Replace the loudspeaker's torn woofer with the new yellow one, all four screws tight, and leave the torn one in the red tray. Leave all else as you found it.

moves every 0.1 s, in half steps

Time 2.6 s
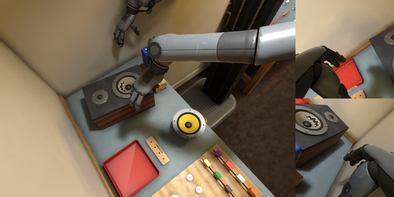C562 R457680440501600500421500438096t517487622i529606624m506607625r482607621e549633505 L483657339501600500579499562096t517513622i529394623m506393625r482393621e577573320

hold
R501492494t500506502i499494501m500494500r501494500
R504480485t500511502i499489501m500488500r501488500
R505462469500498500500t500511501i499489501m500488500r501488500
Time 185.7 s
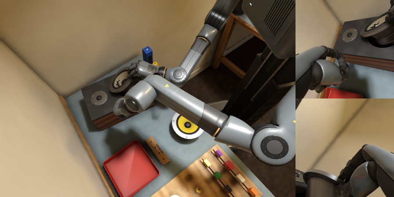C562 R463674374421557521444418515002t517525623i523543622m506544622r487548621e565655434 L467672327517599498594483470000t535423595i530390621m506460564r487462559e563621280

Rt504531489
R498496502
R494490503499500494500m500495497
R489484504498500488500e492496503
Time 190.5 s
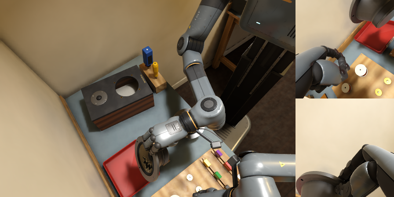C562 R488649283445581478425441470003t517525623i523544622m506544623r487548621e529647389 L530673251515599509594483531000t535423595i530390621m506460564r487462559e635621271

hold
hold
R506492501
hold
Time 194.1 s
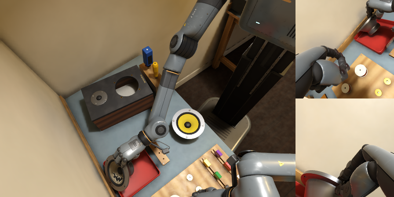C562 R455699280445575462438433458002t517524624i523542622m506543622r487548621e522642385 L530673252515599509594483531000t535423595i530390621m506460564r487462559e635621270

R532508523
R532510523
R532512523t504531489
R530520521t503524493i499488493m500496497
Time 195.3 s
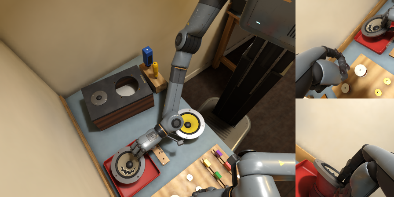C562 R471710291445574462439433458018t517515623i524550624m506549623r487553621e528648395 L530673252515599509594483531000t535423595i530390621m506460564r487462559e635621270

R507518505t500496500i502526500m500524502r498519500
R505512505i501515501r499511499
R505506503r500504499
R502504502t500503500i500499501
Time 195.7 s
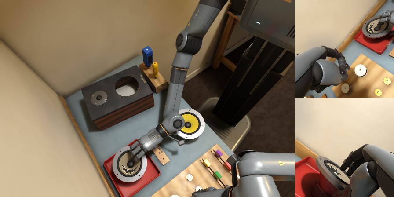C562 R472713292445574462439433458046t517511623i526574624m506573624r485571621e529648395 L530673252515599509594483531000t535423595i530390621m506460564r487462559e635621270

Rt500505500r500502500
Rt500506500
Rt500505500
Rt500505500
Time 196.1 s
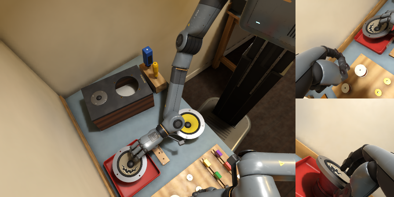C562 R472713292445574462439433458041t517516623i526573625m506573625r485573621e529648395 L530673252515599509594483531000t535423595i530390621m506460564r487462559e635621270

R500500500t500504500
R498500500t500504500
R498500498
Rt500504500
hold
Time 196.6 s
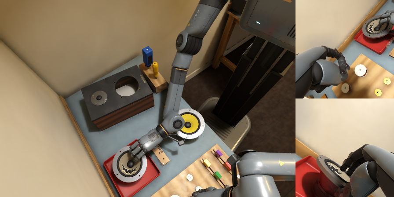C562 R472714292445574462439433458038t517519624i526573625m506573625r485573621e529648394 L530673252515599509594483531000t535423595i530390621m506460564r487462559e635621270

hold
R507498505t500501500i500503500m500503500r500503500 L515504506
R518494511 L534508510502500502500
R530484521t500499500m500502500 L562514518507500503500
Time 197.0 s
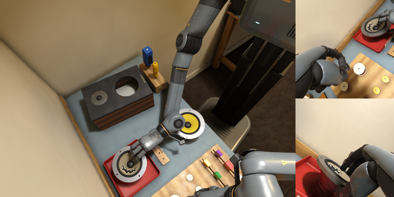C562 R473713293445574462439433458039t517520624i526575625m506575625r485575621e529649396 L533674253514599509594483531000t535423595i530390621m506460564r487462559e639622271

R541468527 L583520524509500503500
R544446529t500498500e511510567 L598524528509500503500
R545428525500500498500 L600526529509500503500
R553432523501502494500 L600528529509500503500
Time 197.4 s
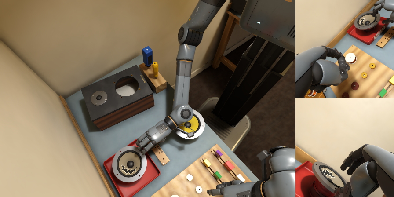C562 R482702298445575462438434458041t517518624i526576625m506576625r485576621e532652410 L553679259512598515594484530000t535423595i530390621m506460564r487462559e659622274

R565446521502502487500 L598528530509500503500
R583468520505504481500 L598526530511500502500
R597484520506506475500 L600528529511500502500
R601490519505506473500 L600528528511500502500
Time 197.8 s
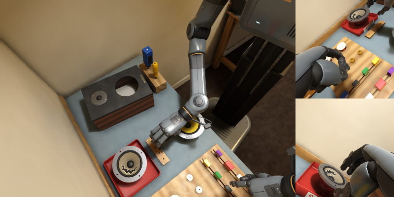C562 R500695304456583466428445458042t517518624i526576625m506576625r485576621e544655419 L575685265509597522594484529000t535423595i530390621m506460564r487462559e680616280

R601492519505506473500e558508517 L598526528511500502500
R599494520507506472500 L594526529509500503500e561434524
R599496520507506472500 L588524528509500503500
R597494522507506472500e536502508 L566518519
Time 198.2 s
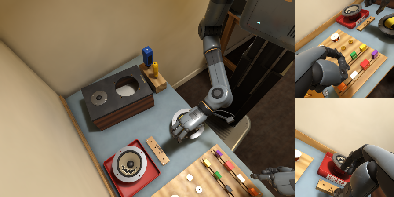C562 R523693308473592472416463459042t517518624i526576625m506576625r485576621e558656422 L596690271507596529595485529000t535423595i530390621m506460564r487462559e694602286

R599494522507506472500e509500507 L541512513504500501500
R599496522507506472500e505500503 L519506505
R597496520507506472500e504500499
R593496521505506473500e501500494
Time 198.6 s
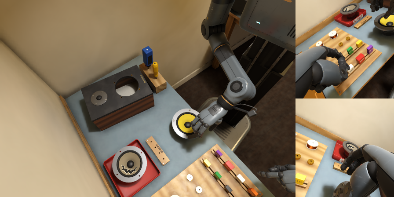C562 R545692313492597477409484462042t517518624i526576625m506576625r485576621e560656423 L602692273506595530595485528000t535423595i530390621m506460564r487462559e696597287

R589496519506506475500e505500493
R567498515505504481500e513500496
R542498509504502487500e518500497
R519500505503502493500
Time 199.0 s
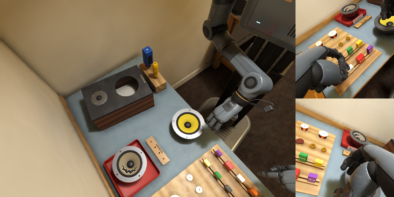C562 R561692316506598480406498465042t517518624i526576625m506576625r485576621e562656422 L602692273506595531595485528000t535423595i530390621m506460564r487462559e696598287

hold
hold
hold
hold
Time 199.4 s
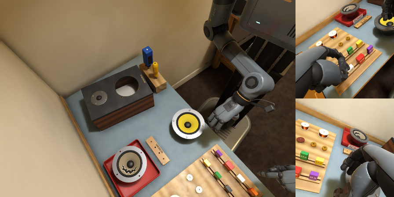C562 R561692316507598481406500465042t517518624i526576625m506576625r485576621e563656422 L602692273506595531595485528000t535423595i530390621m506460564r487462559e696598287

B500500497
B500500487
B500500472
L498500500 B500500457
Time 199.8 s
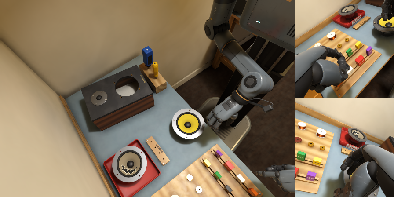C562 R559692318506598481405499469042t517518624i526576625m506576625r485576621e564656424 L598692273507595530596485525000t535423595i530390621m506460564r487462559e693598284

L496500501 B500500446
L496500503500502500500 B500500438
R498500502 L498500502 B500500432
B500500427
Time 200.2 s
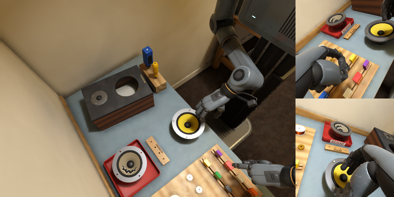C562 R547692329502598480401499486042t517518624i526576625m506576625r485576621e572656432 L577692278513595529599485506000t535423595i530390621m506460564r487462559e673598271

B500500425
L498500500 B500500427
B500500432
B500500439
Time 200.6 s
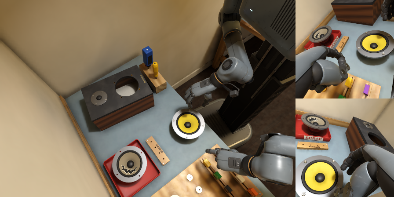C562 R537692345498598480400499508042t517518624i526576625m506576625r485576621e583656440 L555692289519595525598485484000t535423595i530390621m506460564r487462559e646598261

B500500448
L504498499 B500500460
B500500474
R502498498 B500500488
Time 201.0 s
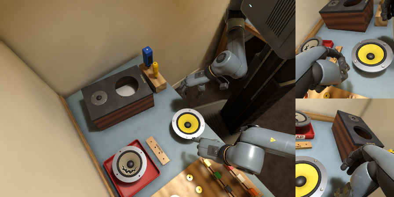C562 R532692356495598480402500521042t517518624i526576625m506576625r485576621e591656444 L543691297522595522595485472000t535423595i530390621m506460564r487462559e630598258

L502500498
hold
hold
hold
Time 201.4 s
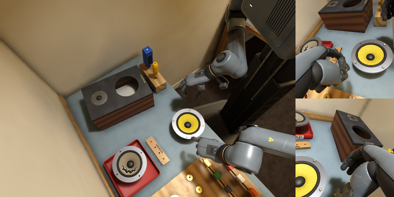C562 R532691356495598480402499522042t517518624i526576625m506576625r485576621e591656444 L543692297522595522595485472000t535423595i530390621m506460564r487462559e630597258

hold
R500508500498500500500 L500508502502500500500
R500520500496500501500 L500520502504500499500
R498536500492500499500 L498536502506500499500
